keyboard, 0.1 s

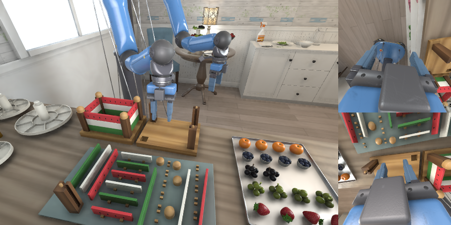R -30 353 482, -3 98 -19, -98 0 18, 46. L 240 373 790, 0 100 0, -55 0 -83, 94. Base. Camera 539, 0 57 82, 100 1 0

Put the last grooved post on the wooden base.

R> a18 s16
